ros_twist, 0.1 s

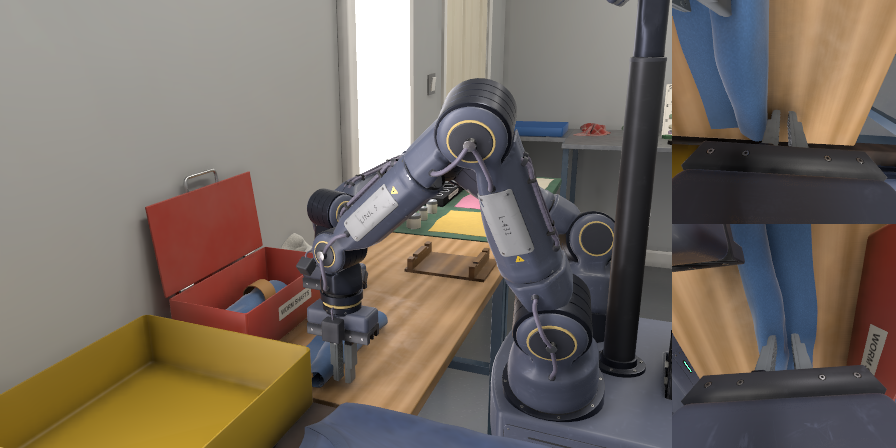R 451 166 50, 0 0 -100, 100 0 0, 21. L 378 279 22, 0 0 -100, -100 0 0, 11. Camera -61 1112 560, 45 -85 -28, -89 -46 -4

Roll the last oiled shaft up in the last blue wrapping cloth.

right_twist: {linear: {x: 0.000, y: 0.000, z: 0.000}, angular: {x: 0.00, y: 0.00, z: 0.00}}
right_gripper: {position: 0.021}
left_twist: {linear: {x: 0.049, y: 0.000, z: -0.007}, angular: {x: 0.00, y: 0.00, z: 0.00}}
left_gripper: {position: 0.011}
